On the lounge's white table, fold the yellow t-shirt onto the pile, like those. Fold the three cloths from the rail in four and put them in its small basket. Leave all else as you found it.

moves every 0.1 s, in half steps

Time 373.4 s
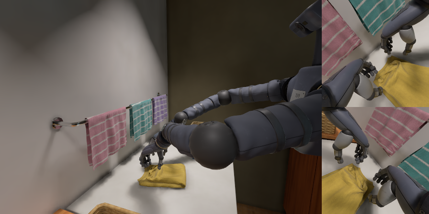C509 R497594454486598489403484483042t515519624i521576625m504575625r487576622l472578610e596527497 L492594424501600509583504444042t515482624i521424625m504424625r487424621l473422609e527529328

R554496493 L555498490e502500484
R554498493t500497500i500502500m500503500r500502500l501502500 L555500490t500502500i500498500m500498500r500497500l500498500e502504486
R555500490500498500500m500502500 L555502490501500502500r500498500e504510485
R555502490i500502500m500502500r500502500l500502500 L555502490504498505500t500502500i500498500m500498500r500498500l500498500e505512487
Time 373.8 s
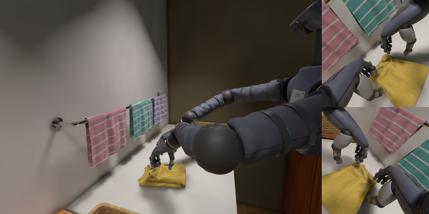C509 R508593453486598489403484483047t515516624i521578625m504578625r487578621l473580610e604528504 L503593422500600509583505444047t515484624i521422625m504422625r487422621l473420609e527529324

R555510490501498502500 L555508490506498508500
R553516491500496504500t500498500i500502500m500502500r500502500l500502500 L553516491506500513500t500502500i500498500m500498500r500498500l500498500
R547522492m500501500 L547522492506500513500
R537522494501498502500m500501500r500502500 L540524495508498512500
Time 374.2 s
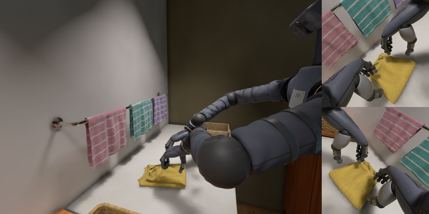C509 R519596451484598489404482481050t514514624i521579625m504580625r487580621l472582610e612532508 L514596420492599513582514445050t515486624i521420625m504420626r487420621l473418609e529535321

R526520495502498504500r500501500 L529520496507498510500t500501500l500499500
R515516495 L519516498505500506500
R507510497 L508508499
Re498494501
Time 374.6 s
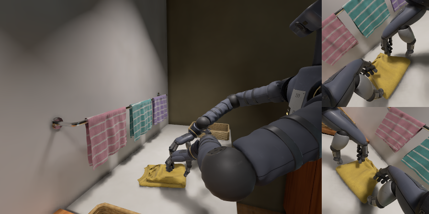C509 R523600450482598490404480480051t514514624i521580625m504580625r487581621l473582610e616535509 L519599420487598517582520446051t515486624i521420625m504420626r487419621l472417609e531540320

R500500500
hold
hold
R499500498500498500500 L499500498 B500500499
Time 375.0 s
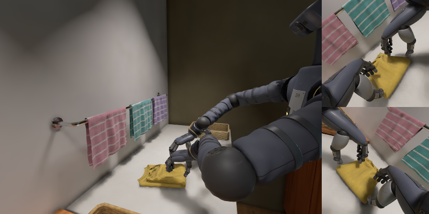C509 R523600450482598490404480480051t514514624i521580625m504580625r487581621l473582610e615534509 L518600420487598517582520446051t515486624i521420625m504420626r487419621l472417609e531539320

B500500498
R498500496 L498500496 B500500496
R498500496 L500500496 B500500494
R498500495 L499500494500498500500 B500500493
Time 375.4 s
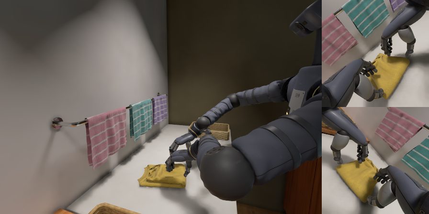C509 R524600451482598490404480480051t514514624i521580625m504580625r487581621l473582610e616534509 L519600421487598517581520445051t515486624i521420625m504420626r487419621l472417609e530539321

R497500493500498500500 L499500492 B500500491
R493500490500496500500 L497500488500496500500 B500500490
R492500486500496500500 L496500486 B500500488
R490498483500496500500 L494500483500496500500e500492489 B500500488
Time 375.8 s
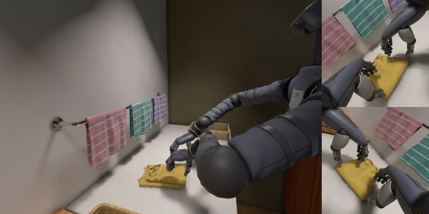C509 R524600452482598490404480481051t514514624i521580625m504580625r487581621l473582610e618534509 L519600422487598517581520445051t515486624i521420625m504420626r487419621l472417609e529539322

R489498481500496500500 L494500481500496500500 B500500486
R486498480500496500500 L493498479500496500500 B500500485
R487500477500494500500 L492500477500494500500 B500500483
R487500475500494500500 L490500474500494500500 B500500482
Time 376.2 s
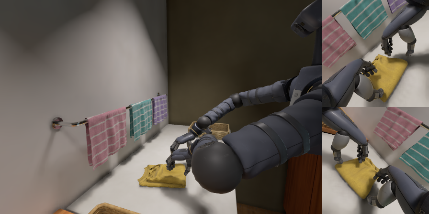C509 R525600453482598490404481482051t514514624i521580625m504580625r487581621l473582610e620534508 L519600423487598517580520444051t515486624i521420625m504420626r487419621l472417609e526538324

R483500473500494500500 L491500471500494500500 B500500481
R482500471500494500500 L490500469498494501500 B500500481
R481500469500492500500 L490500467498492501500 B500500480
R481500469500492500500 L489500466500492500500 B500500478
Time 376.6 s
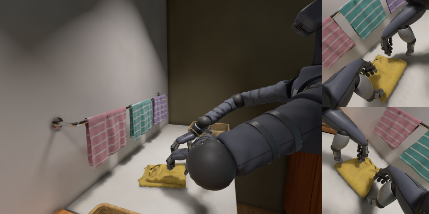C509 R525600454482598490403481483051t514514624i521580625m504580625r487581621l473582610e621534506 L520600424487598517580520443051t515486624i521420625m504420626r487419621l472417609e525538326

R481498467500492500500 L489500466500492500500 B500500477
R480498465501492502500 L488500464500492500500e503490472 B500500477
R477500464501492502500e468494482 L487500462500490500500e502488471 B500500477
R476500461500490500500 L486500460500490500500 B500500476
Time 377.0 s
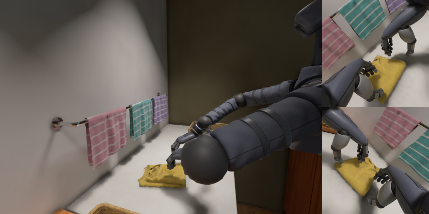C509 R526600455482598491403480483051t514514624i521580625m504580625r487581621l473582610e623534504 L520600425487598517580520443051t515486624i521420625m504420626r487419621l472417609e522536328

R476498461500490500500 L485500458500490500500 B500500475
R477500460500490500500 L485500458500492500500 B500500475
R476498461498492501500 L487500457500490500500 B500500475
R475500459498490501500 L487500457500490500500 B500500475
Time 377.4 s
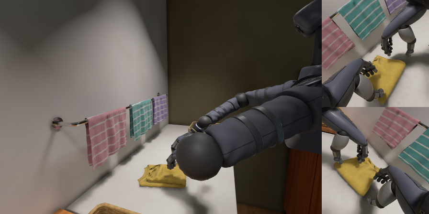C509 R526600455482598490403480484051t514514624i521580625m504580625r487581621l473582610e625533502 L520600425487598517580521443051t515486624i521420625m504420626r487419621l472417609e520535329

R475500459500490500500 L485500456500490500500 B500500475
R475500459500490500500 L485500456500490500500 B500500475
R475500459500490500500 L486500456500490500500 B500500475
R475500459500490500500 L487500457500490500500e505484467 B500500475
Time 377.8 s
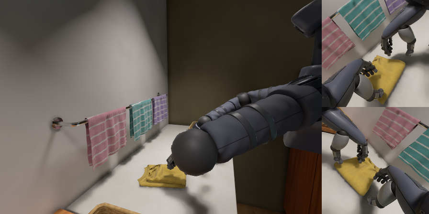C509 R526600455482598490403480483051t514514624i521580625m504580625r487581621l473582610e626532498 L520600425487598517579521443051t515486624i521420625m504420626r487419621l472417609e518533330

R475498459500490500500 L485498458500490500500 B500500476
R476498461500490500500 L485498458498490501500 B500500476
R476500461501490502500e465490476 L485500456499490498500 B500500477
R476500461501492502500e468490477 L485500458500492500500 B500500478
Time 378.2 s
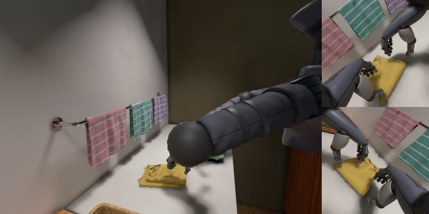C509 R526600455481598490404480483051t514514624i521580625m504580625r487581621l473582610e627530494 L520599425487598517580520443051t515486624i521420625m504420626r487419621l472417609e515530332

R476500461500492500500e467496475 L486500460500492500500 B500500479
R476498462500492500500 L487500462500490500500 B500500479
R478498466500492500500 L488500464500490500500 B500500480
R481500467500492500500 L488500464500492500500 B500500481
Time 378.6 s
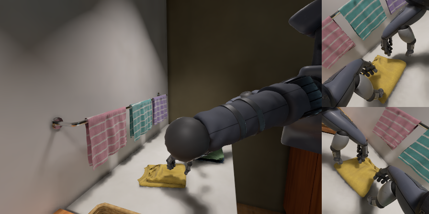C509 R526600455482598490403480483051t514514624i521580625m504580625r487581621l473582610e628530491 L520600424487598517580520444051t515486624i521420625m504420626r487419621l472417609e514528334

R481500467500492500500 L489500466500492500500 B500500482
R481500467500492500500 L490500467500492500500 B500500483
R482500471500492500500 L490500469498494501500 B500500484
R483500473500492500500 L490500469498494501500 B500500486
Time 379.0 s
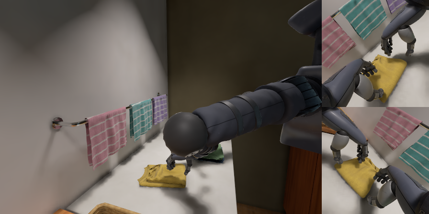C509 R525600454482598490404481482051t514514624i521580625m504580625r487581621l473582610e628530487 L520600424487598517580520443051t515486624i521420625m504420626r487419621l472417609e513525335

R484500474500494500500 L491500471500494500500 B500500487
R485500476500494500500 L490500474500494500500 B500500488
R487498477e484498485 L492500477500494500500 B500500490
R489500481501496502500e485496487 L495500480 B500500492
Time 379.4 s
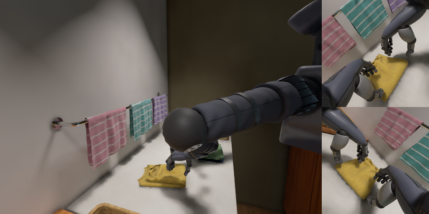C509 R524599453482598490404481482051t514514624i521580625m504580625r487581621l473582610e628530484 L519599422487598517581521444051t515486624i521420625m504420626r487419621l472417609e513523335

R489500481501496502500 L494500481500496500500 B500500493
R491500484500496500500 L494500483500496500500 B500500494
R492498488 L497500488500496500500 B500500496
R496500491500498500500 L498500490 B500500497
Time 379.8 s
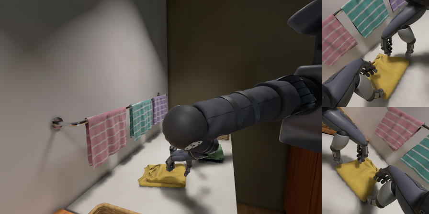C509 R524600451482598490404480481051t514514624i521580625m504580625r487581621l473582610e628530482 L519600421487598517581521445051t515486624i521420625m504420626r487419621l472417609e513521335

R497500493500498500500 L497500493500498500500
R496500495 L499500492
R496500495500498500500 L499500494
R498500496
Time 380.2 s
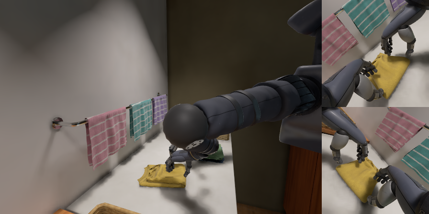C509 R523600450482598490404480480051t514514624i521580625m504580625r487581621l473582610e627531481 L518600420487598517581521446051t515486624i521420625m504420626r487419621l472417609e513520334

hold
R499498498 L500500500
hold
L499500498500498500500
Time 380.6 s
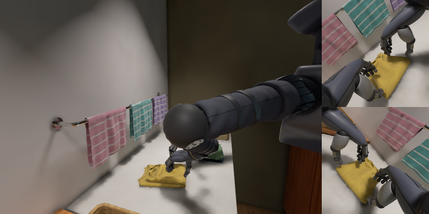C509 R523600450482598490404480480051t514514624i521580625m504580625r487581621l473582610e627531481 L518600420487598517581521446051t515486624i521420625m504420626r487419621l472417609e513520334

R501500502 L500498500
hold
R502500499 L500500500
R505504496501498502500 L504506500500498500500
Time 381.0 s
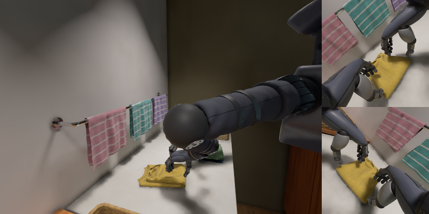C509 R523600450482598490404480479051t514514624i521580625m504580625r487581621l473582610e627531481 L518600420486598517582521446051t515486624i521420625m504420626r487419621l472417609e513520334

R508510494503496501500e505512502 L509510500498494501500
R512516492505494502500e510524502 L513516505497492503500
R513520490508490503500e515536500 L516520506497490503500
R515524489509488505500e517540499 L517524508497488503500
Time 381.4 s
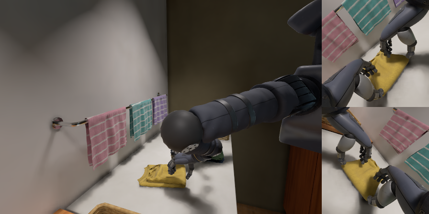C509 R525603448481598493406479473051t514514624i521580625m504580625r487581621l473582610e629536481 L521603421484598514585521452051t515486624i521420625m504420626r487419621l472417609e512525339

R513526490509490505500e515540495 L513526505495486504500
R507528492508492503500e511540491 L509526505495488504500
R503528497505494502500e509538487 L503526503497492503500
R499526498e504534485 L500528500
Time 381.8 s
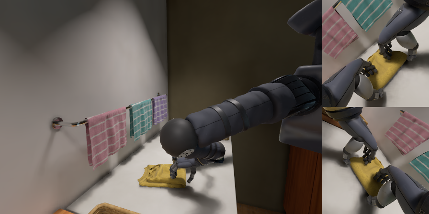C509 R527610447479598496408479467051t514514624i521580625m504580625r487581621l473582610e632546479 L522610421480597510588522458051t515486624i521420625m504420626r487419621l472417609e511532347

R496522502e502526484 L497524499
R496518500e500522485 L496518500
R496512502e500516489 L496510502
Re499510494 L498506501
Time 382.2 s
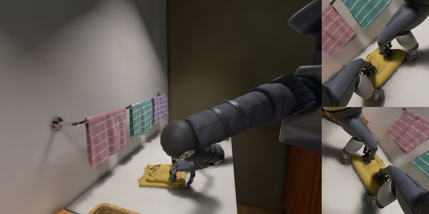C509 R526612447479598496408479467051t515514624i521580625m504580625r487581621l473582610e632549477 L522612421480597510588522458051t515487624i521420625m504420626r487419621l472417609e511533348

hold
Rt500499500
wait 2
Rt500500501r500497500l500498500 Lr500503500l500503500
R498504501t500505500i500497500m500498500r500494500l500494500 Lt501495500i500503500m500502499r500506500l500506500
Rt501512499i500494500m500497500e502510495 Lt501488499i500506500m500504499l500506500
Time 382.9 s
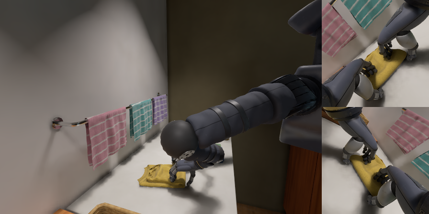C509 R526612447479598497408479467051t515514625i521579625m504580625r487578621l473580610e632549476 L522612421481598510588522457051t515486624i521421625m504420625r487422621l472420609e511533348

Rt501519497i499491499m500495499r500496500 Lt502481498i500509499m500505499r500504500
Rt500498500i500501500m500499500r500502500l500503500 Lt500502500i500499500m500501500r500498500l500497500
Ri500503500 L500500500i500497500m500499501
Rt499492502i500502501m500499501r500501500l500500499 Lt499509502i500498501m500501501r500499500l500499500
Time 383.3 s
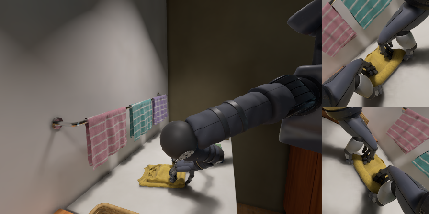C509 R526613447479598496408479467040t515522624i521576625m504577625r487577621l472579610e632550476 L521613421480597510588522457040t515478623i521424625m504423625r487423621l472420609e511533348

Rt500496501m500498500r500499500 L500502500r500501500l500502500
R498502501t500501500i500496500m500496500r500496500l500498500 Lt500499501i500504500m500504500r500504500l500504500
R498504501t500504499i500498499m500498499r500493500l500494500 L497504499t500496500i500502500m500502500r500506500l500506500
R498504501t500510498i500496499m500498499 Lt501490498i500505499m500503499r500506500l500506500
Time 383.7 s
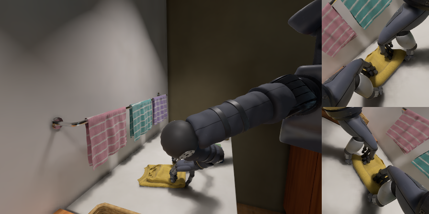C509 R526613447479598497408479467039t515520624i521574625m504574625r487573622l472576609e632550475 L522612421481598510588522457039t515480625i521426625m504425625r487426622l472424609e511533348

Rt501515497i500494499m500497499 Lt501483497i500508499m500504499r500505500l500505500
Rt501514497i500493499 L498504501t500492498i500504499m500503499l500503500
R500500500t501508499m500497500r500498500l500499500 Lt500499500i500502500m500502500r500503500l500503500
R500500500t501509498i500493499m500495499r500497500l500497500 Lt500499500i500503500m500503500r500504500l500503500
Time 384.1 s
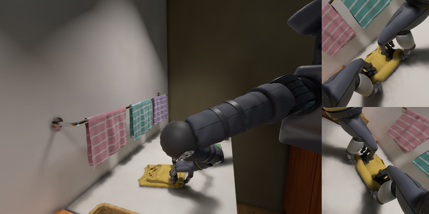C509 R525613447479598496408479467020t516535621i521568624m504571624r487570621l472572609e632550475 L521613421480598510588522457024t516468622i521431625m504428625r487431622l472429609e511533348

Rt500505499r500497500 Lt500499500i500503500
R498502501t501511497i500492499m500494499r500497500l500496500 L500502500t501491498i500506499m500505499l500502500
Rt500507498r500496500l500497500 L498502501t501485496i500509498m500506499r500502500l500502500
Rt501513495i499490497m500494499l500497500 Lt502479492i499512496m500508498r500502500l500502500
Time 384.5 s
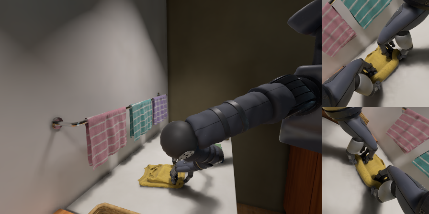C509 R525613447478598496408478467009t517541620i521564624m504566624r487566622l472567609e632550475 L521613422480597510588522457013t516462621i521436624m504432624r487434622l472432609e511533348

R501502502r500496500l500497500 L500502500t501482493i499511497m500507498r500503500l500503500
R499504503t501513495i499489497m500494499l500497500 L499504498t501486494i499511497m500507498r500504500l501503500
Rt501515494i500488497m501494499 Lt501486494
Rr500498500l500498500 L497504499t501485493i500512496m500507498r500503500l500503500
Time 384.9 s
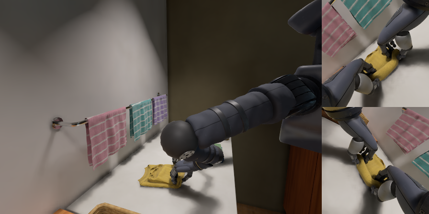C509 R525613447478598496408478467005t517543620i521563624m504563624r487563622l472564609e632551475 L521613422480597511588523457005t517457620i520438624m504436624r487437622l473436609e511533348

Rm501494499r500497500l500498500 Lt501487495i500512497m500507499r500503500
R499504503t501517492i499486496m500493498r500496500l500497500 Lt502484493i500513496l500502500
Rm500492498 Li499514496m501508498r500503499l500502500
Rt501518491i499485495 L499506498t502482491i499515495m501509497r500504499l500502500
R499506503t501519491i500485495r500497499l500499500 Ll500502500
